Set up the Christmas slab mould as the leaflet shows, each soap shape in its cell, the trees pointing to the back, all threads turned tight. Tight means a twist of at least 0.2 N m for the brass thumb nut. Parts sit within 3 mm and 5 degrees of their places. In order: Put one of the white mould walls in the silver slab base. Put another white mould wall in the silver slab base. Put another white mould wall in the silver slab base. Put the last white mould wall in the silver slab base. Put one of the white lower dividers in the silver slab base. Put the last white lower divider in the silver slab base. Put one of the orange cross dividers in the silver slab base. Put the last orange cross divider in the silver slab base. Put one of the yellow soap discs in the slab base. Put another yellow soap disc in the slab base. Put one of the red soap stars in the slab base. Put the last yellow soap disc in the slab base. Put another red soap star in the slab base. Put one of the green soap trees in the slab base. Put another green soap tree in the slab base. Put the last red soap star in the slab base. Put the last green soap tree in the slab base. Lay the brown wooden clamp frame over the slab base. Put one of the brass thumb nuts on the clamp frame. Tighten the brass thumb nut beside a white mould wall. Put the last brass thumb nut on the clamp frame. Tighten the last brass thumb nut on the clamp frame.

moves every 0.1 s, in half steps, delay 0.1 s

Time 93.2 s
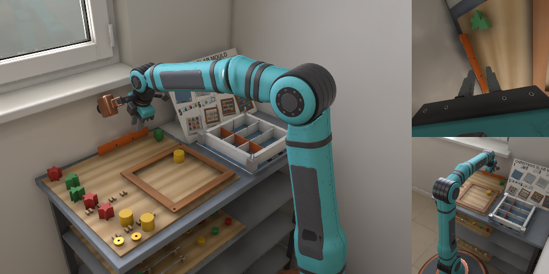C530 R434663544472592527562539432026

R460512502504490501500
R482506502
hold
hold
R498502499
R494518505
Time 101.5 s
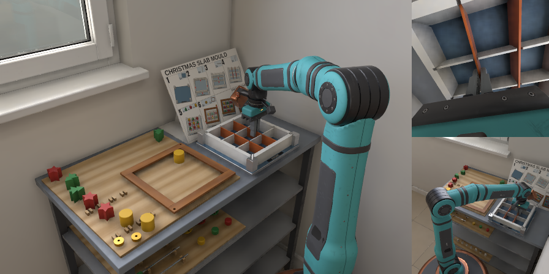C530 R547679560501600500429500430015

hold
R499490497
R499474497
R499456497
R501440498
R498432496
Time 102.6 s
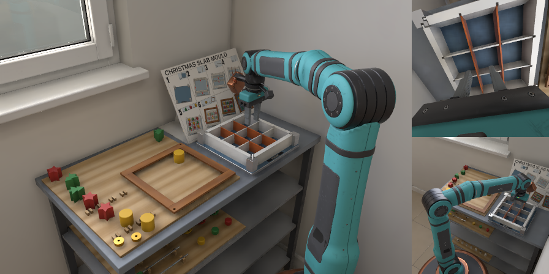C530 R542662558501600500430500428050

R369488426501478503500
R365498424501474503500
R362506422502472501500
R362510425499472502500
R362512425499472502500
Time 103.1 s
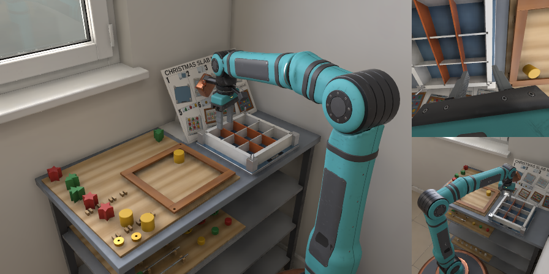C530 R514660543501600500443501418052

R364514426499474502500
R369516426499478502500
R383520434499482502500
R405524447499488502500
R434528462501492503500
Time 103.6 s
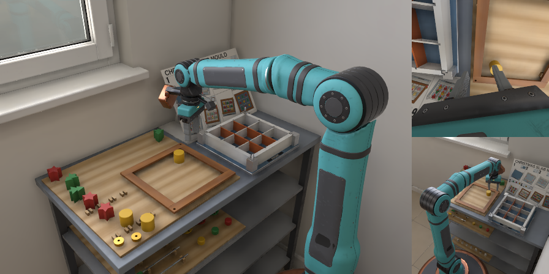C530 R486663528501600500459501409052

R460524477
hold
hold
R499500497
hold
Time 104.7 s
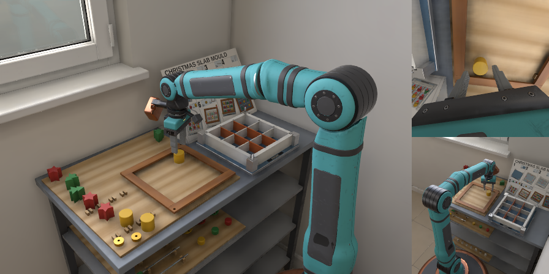C530 R477673523500600500462500408052

R501536498
R503516499
hold
hold
hold
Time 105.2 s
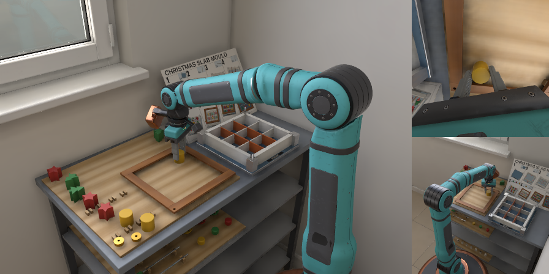C530 R477680523500600500461500408039

R501496498500500500490
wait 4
R499498497500500500490
hold
hold
hold
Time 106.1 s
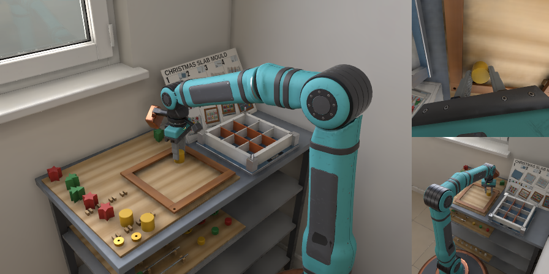C530 R477680523500600500461500408037

R503478499
R509460501
R531440512500504500500
R556434524500508500500
R588440541500514500500
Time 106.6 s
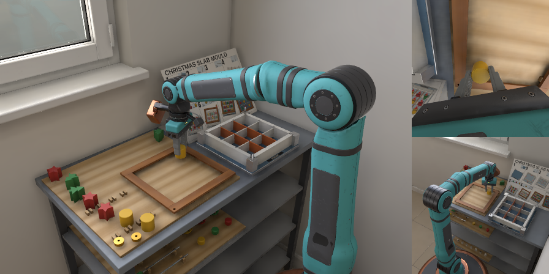C530 R480674524500600500460500408037

R612450553500518500500
R631464561501524498500
R638472564501526498500
R641480563501528498500
R641484563501528498500
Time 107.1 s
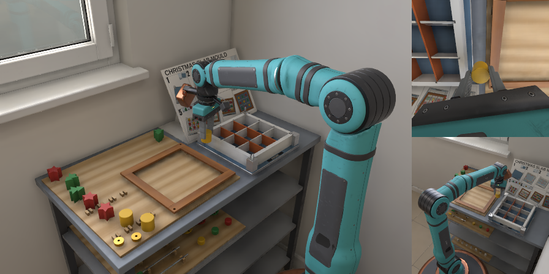C530 R504665536499600499447499415037

R641488563501528498500
R637494563501524498500
R624500556501520498500
R606506547502514497500
R578514534502510497500
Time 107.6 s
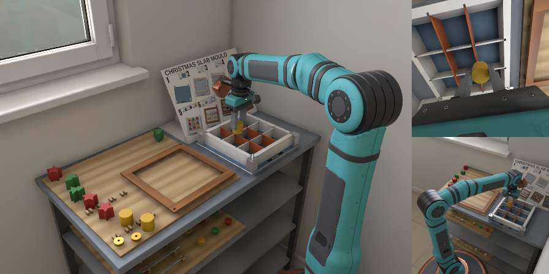C530 R532663550499600499432499426037

R550518522
R526516511
hold
R503500499500500500500
hold
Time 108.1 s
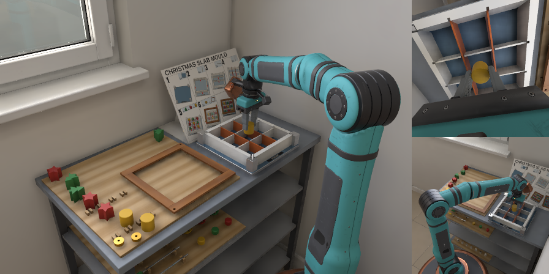C530 R541667554500600500430500429037

hold
R501516498500502500500
R502536497
R501552496
R499554497
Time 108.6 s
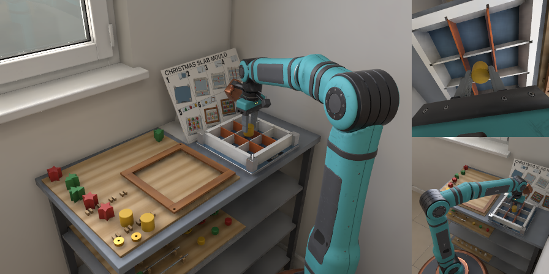C530 R541670554500600500429500429037

R499542497
R501532498500500500510
R502516497500500500507
hold
hold
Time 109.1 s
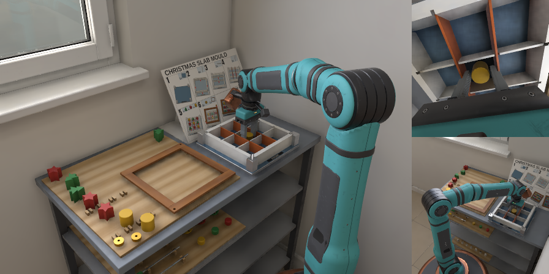C530 R541678554500600500429500429044

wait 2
R501480498
R501460498
R501440498
R499434494
R488442479500498500500
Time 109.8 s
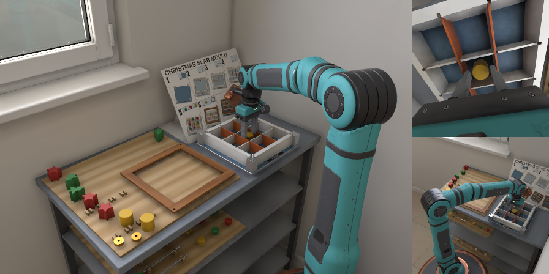C530 R541674554500600500429500429044

R472454459500496500510
R451470427500490500500
R433480400500484500500
R420486380500478500500
R414490371499474502500
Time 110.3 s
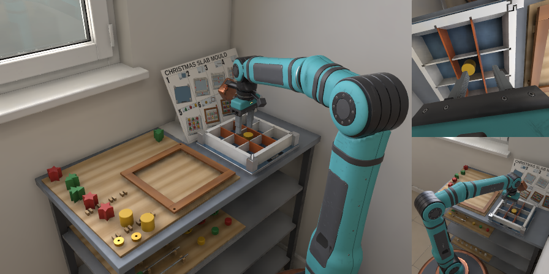C530 R534665544501600500433500426054

R413494369499470502500
R411496368499466502500
R409498367499464502500
R410500366499464502500
R410500366499464502500
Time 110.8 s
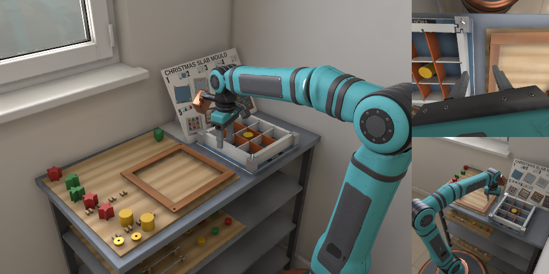C530 R515664517501600500451501413054

R411500368499462502500
R411498368499462502500
R411498368499462502500
R409498367499462502500
R409500367498464503500
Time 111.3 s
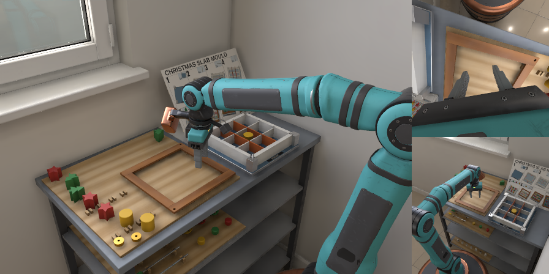C530 R496664489501600501477501403054

R409500367498464503500
R411500368496468502500
R411502368497470501500
R412504371497474501500
R419508381499476502500
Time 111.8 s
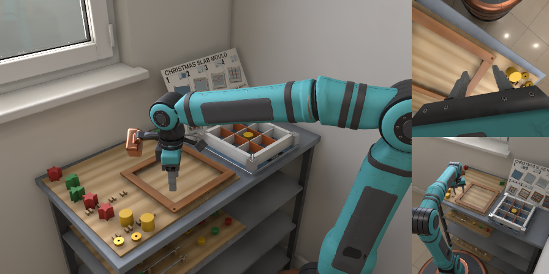C530 R477664461501600501502501400054

R429512398499482502500
R449514426499488502500
R466516450
R484512474
hold
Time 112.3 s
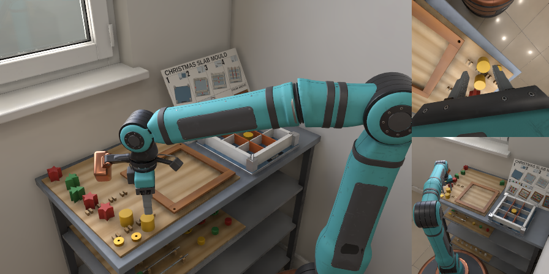C530 R463667441501600501515501401054

hold
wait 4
R502498501
hold
hold
R502526501500494500500
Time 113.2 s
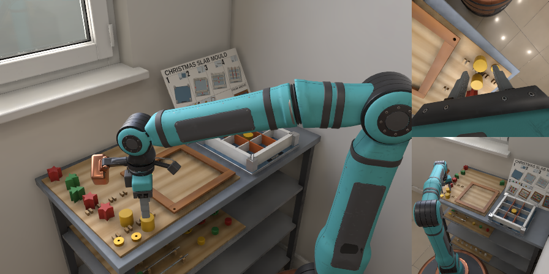C530 R462668440500600501515501401054

R502554501499490502500
R502570501
R502560501
R502536501
R503516499500500500500
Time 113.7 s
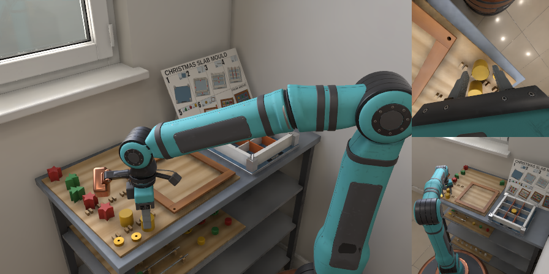C530 R462679440500600500519500402054

hold
R503498499500500500476
hold
hold
hold
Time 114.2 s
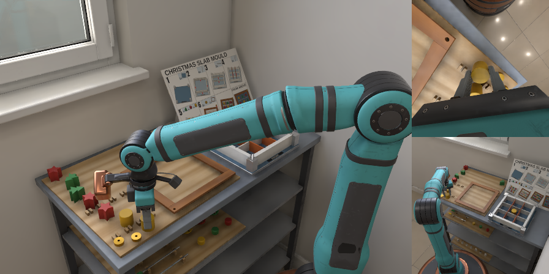C530 R462680440500600500519500402037

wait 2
R502478501500500500490
R505458506
R521440522500506500500
R544438545500514500500
R570444575500524500500
R590454596500532500500
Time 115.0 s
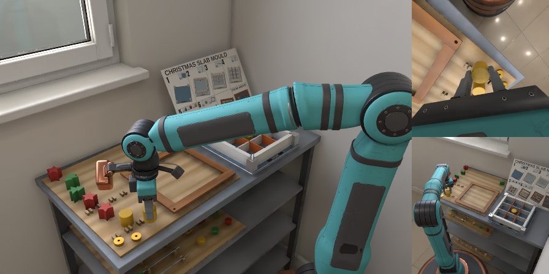C530 R465672443500600500516500401037

R602468609501540498500
R608480615503544499500
R609488616503550499500
R611492618503554499500
R611492618501558498500
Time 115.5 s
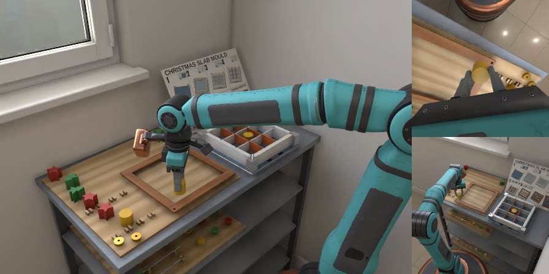C530 R485666465499600499487499401037

R611494618502560497500
R611494618502560497500
R611494618502562497500
R611494618502562497500
R611494618502564497500
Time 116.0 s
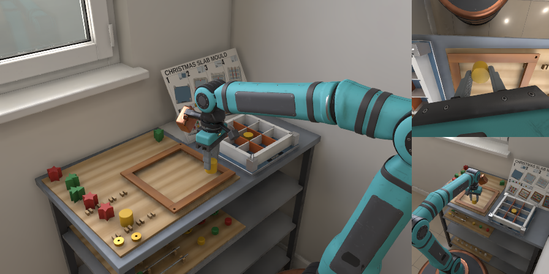C530 R508664490499600499446499416037

R611494618502564497500
R611494618502562497500
R611494618502560497500
R611494618501558498500
R611494618501556498500
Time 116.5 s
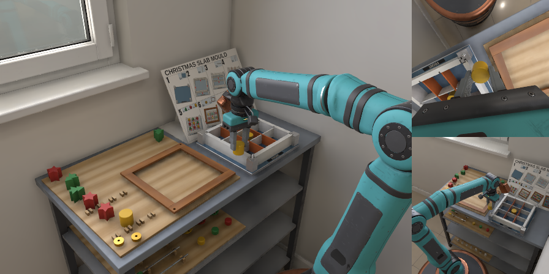C530 R531663515499600499414499449037

R611496618501554498500
R609498616502548497500
R609502614502544497500
R598506604502536497500
R586512591501528498500
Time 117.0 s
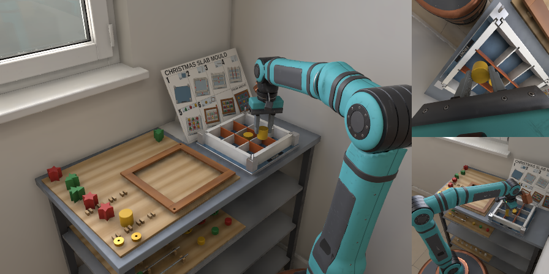C530 R554663540499600500401499485037

R562518565501518498500
R542520541501510498500
R521516519
R507506507501502498500
R502502501
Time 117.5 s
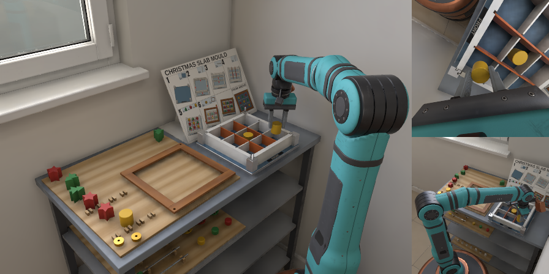C530 R567666554500600500400500499037

hold
R501498498
hold
hold
R501496496
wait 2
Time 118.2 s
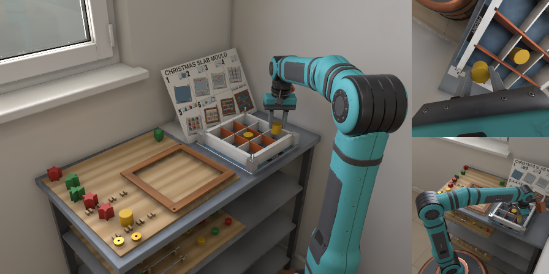C530 R567667554500600500400500499037

R501516496
R501536496
R501552496
R502552497
R502542497
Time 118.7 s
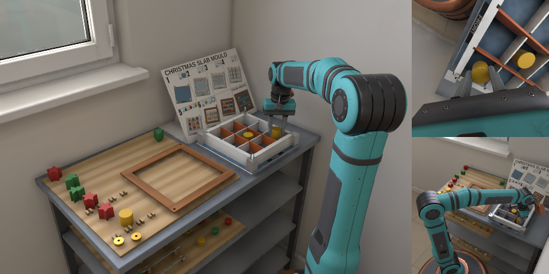C530 R567673554500600500400500499037

R502532497500502500510
R501516498500502500506
hold
hold
hold
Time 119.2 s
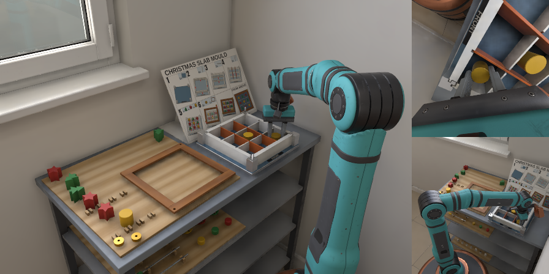C530 R567678554500600500400500500042

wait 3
R501478496
R501460496
R499438497
R498432496502498501500
R481440485500496500500
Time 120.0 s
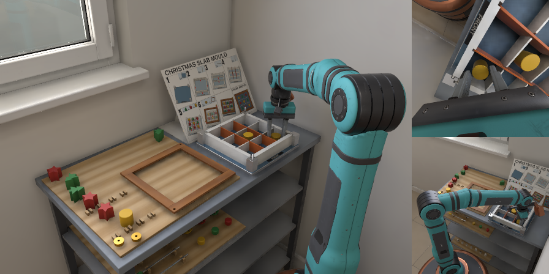C530 R567673553500600500400500500043

R458456466500494500516
R426472442500488500500
R401482422500482500500
R382486407500476500500
R374492401499474502500
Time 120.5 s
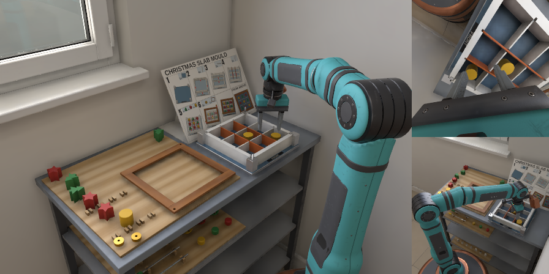C530 R556664546501600500400501494059

R372496400499470502500
R372498400501468503500
R371498399501464503500
R371498399499462502500
R371498399499460502500
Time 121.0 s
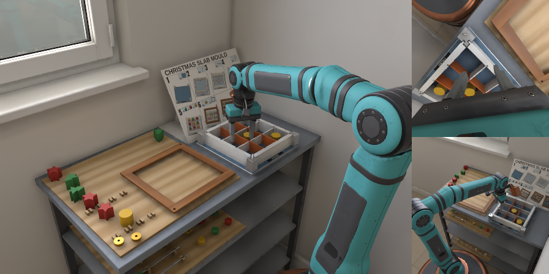C530 R529664525501600501404501472059

R369500400499460502500
R369500400499460502500
R369500400498460503500
R369498400498460503500
R371498399498458503500
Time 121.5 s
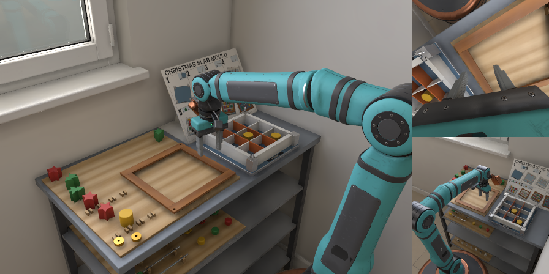C530 R501664504501600501416502445059

R371498399499460502500
R371500399499460502500
R369500400499462502500
R369498400498462503500
R369500400497464501500
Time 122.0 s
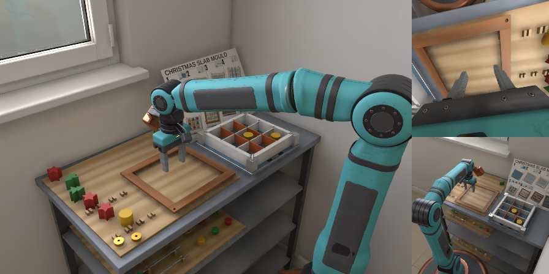C530 R474664483501600501436501423059

R371500402499466502500
R371502402499470502500
R373504403498472503500
R382508411496476502500
R398512422497482501500
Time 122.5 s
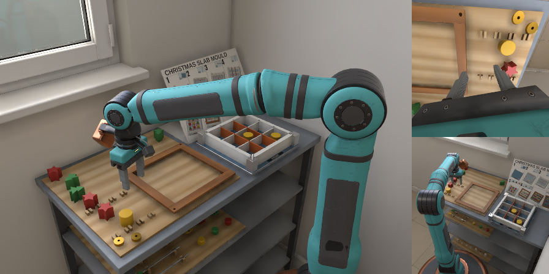C530 R447664462501600501457501410059

R425516443499488502500
R451518462
R475512480499496502500
R490506493
hold
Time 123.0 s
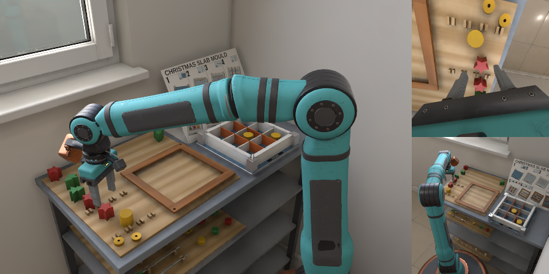C530 R431668450500600501465501406059

hold
hold
hold
R502498501
R503498502
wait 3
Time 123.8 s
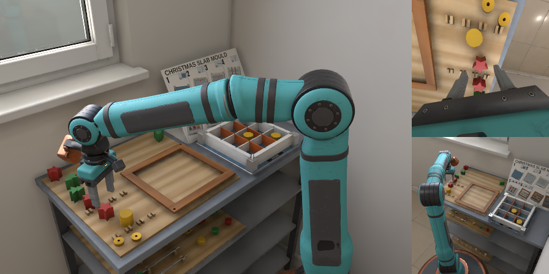C530 R430668450500600500466500406059

R502526501
R501552503
R501568503
R501560503500500500482
R503536502
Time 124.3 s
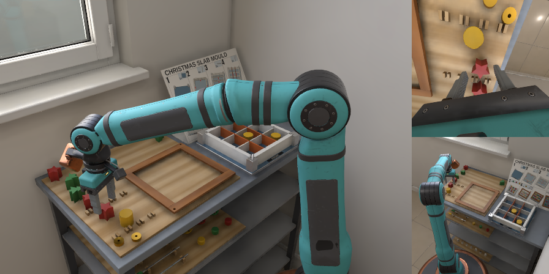C530 R430676451501600500466500406059

R503516502
R503502502
hold
R502498501502500501491
hold
